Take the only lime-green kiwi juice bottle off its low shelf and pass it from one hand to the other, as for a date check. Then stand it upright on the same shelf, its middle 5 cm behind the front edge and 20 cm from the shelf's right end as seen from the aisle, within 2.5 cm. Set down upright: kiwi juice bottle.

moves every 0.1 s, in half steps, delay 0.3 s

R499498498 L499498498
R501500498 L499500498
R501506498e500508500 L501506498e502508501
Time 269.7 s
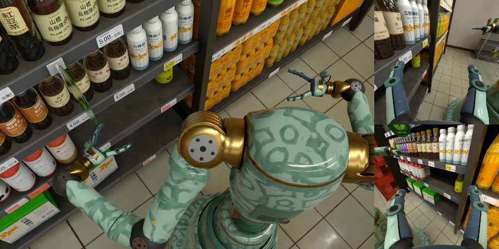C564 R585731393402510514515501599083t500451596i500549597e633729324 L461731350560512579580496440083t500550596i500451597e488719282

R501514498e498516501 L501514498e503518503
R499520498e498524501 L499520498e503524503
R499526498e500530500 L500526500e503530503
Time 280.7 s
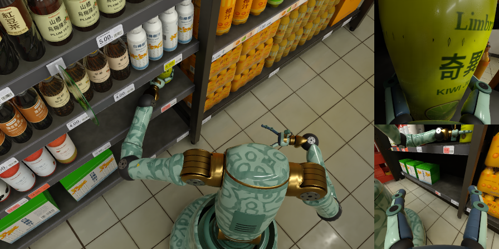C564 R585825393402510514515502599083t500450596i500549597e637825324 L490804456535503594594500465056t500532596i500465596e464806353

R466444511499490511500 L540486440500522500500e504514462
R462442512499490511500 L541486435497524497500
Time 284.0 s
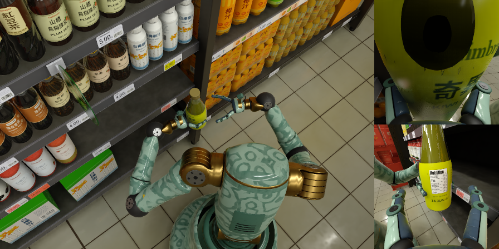C564 R536785402401508488488500599083t500450596i500549597e614820371 L523794401590503543543499410054t500532596i500467596e472814324

R454504491499502498500
R440504491
R437504490
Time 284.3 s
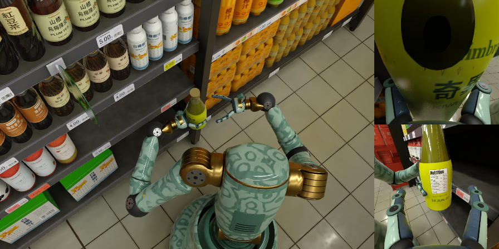C564 R536785402401508488488500599083t500450596i500549597e614820371 L523794401590503543543499410054t500532596i500467596e472814324

R448504491
R463502493
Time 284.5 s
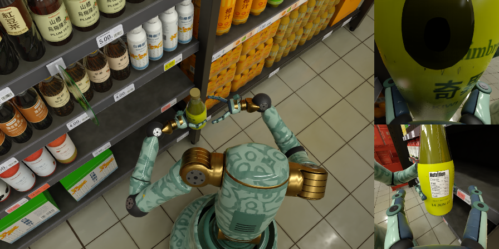C564 R531786401401509489489500599083t500450596i500549597e611820372 L523794401590503543543499410054t500532596i500467596e472814324

R482500496
R495498497
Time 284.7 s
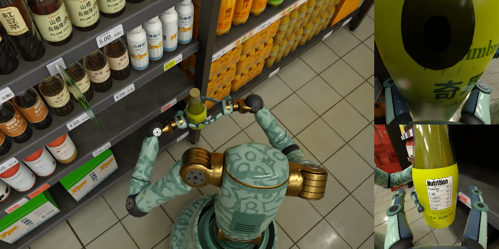C564 R524787400401509489489500599083t500450596i500549597e606820373 L523794401590503543543499410054t500532596i500467596e472814324

hold
Rt500504500i500495500
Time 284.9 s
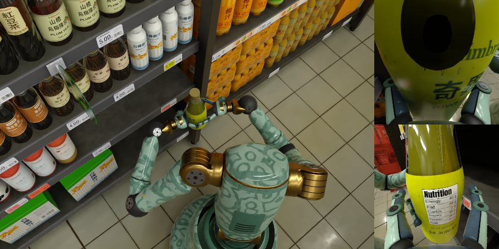C564 R520787400401509489489500599083t500450596i500549597e603820373 L523794401590503543543499410054t500532596i500467596e472814324

Rt500505500
Rt500505500i500496500
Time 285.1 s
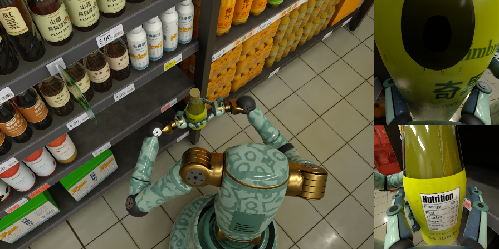C564 R519787400401509489489500599083t500450596i500549597e603820374 L523794401590503543543499410054t500532596i500467596e472814324

Rt500504500i500496500
Rt500504500i500496500
Ri500496500
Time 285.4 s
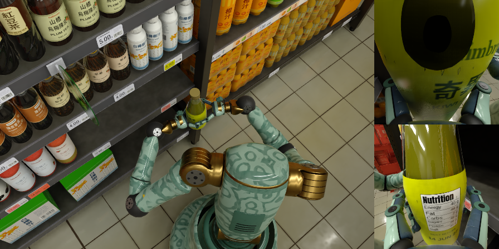C564 R519787400401509489489500599080t500454597i500545597e603820374 L523794401590503543543499410054t500532596i500467596e472814324

Rt500503500i500496500
Ri500496500
Rt500503500i500496500
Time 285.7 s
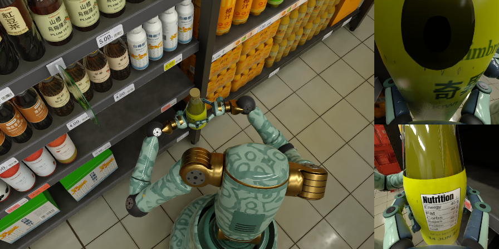C564 R519787400401509489489500599070t500459597i500540597e603820374 L523794401590503543543499410054t500532596i500467596e472814324

Rt500500499i500496500
Rt500505501i500490501
Rt500519500i500470497
Rt500532495i500454486
Rt500535493i500452482
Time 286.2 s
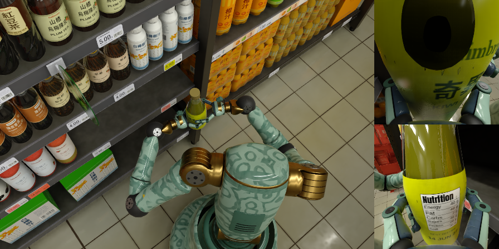C564 R519787400401509489489500599066t500461596i500537597e603820374 L523794401590503543543499410054t500532596i500467596e472814324

Rt500535492i500451480
hold
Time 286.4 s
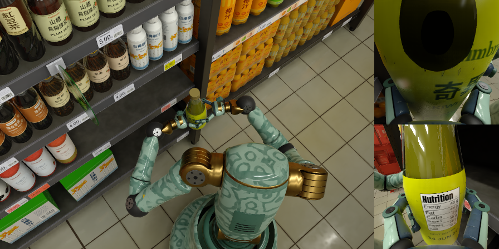C564 R519787400401509489489500599062t500463597i500536597e603820374 L523794401590503543543499410054t500532596i500467596e472814324

hold
hold
L501498498t500477496i500537489
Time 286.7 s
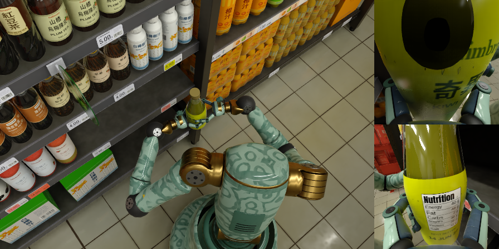C564 R519787400401509489489500599061t500464597i500536597e603820374 L523794401590503543543499410054t500532596i500467596e472814324

Lt500492500i500514500
Lt500501500i500499501
Lt500503500i500498501
Lt500505500i500497500
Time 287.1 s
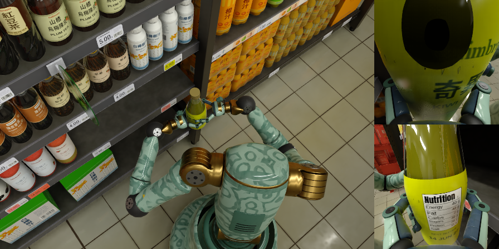C564 R519787400401509489489500599061t500464597i500536597e603820373 L523794401590503543543499410054t500532596i500467596e472814324

Lt500514500i500487500
Lt500517499i500485499
